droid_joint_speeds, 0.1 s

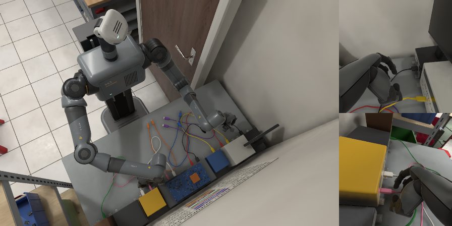R joints 66 34 -70 71 -129 101 -13, 602 -131 33, 37 5 -93, -34 -92 -18, 7, tips 17 30 108, 25 63 109, 6 44 73, -13 41 65. L joints 22 24 -4 95 -14 -110 115, 579 430 120, 38 5 -92, 33 -94 9, 13, tips 17 -26 108, 26 -67 109, 6 -44 74, -13 -40 67. Torso joints 695. Base. Camera 674 -150 1342, -26 25 -93, 53 84 7

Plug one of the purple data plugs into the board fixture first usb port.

[-0.09, -0.09, 0.09, -0.07, -0.14, 0.01, -0.02, 0.94, 0.000, 0.000, 0.000, 0.000, 0.000, 0.000, 0.000, 0.000, 0.000, 0.000, 0.000, 0.000, -0.07, 0.02, 0.00, 0.00, 0.03, 0.07, 0.03, 0.87, 0.000, 0.000, 0.000, 0.000, 0.000, 0.000, 0.000, 0.000, 0.000, 0.000, 0.000, 0.000, 0.074, -0.001, 0.000, -0.01]
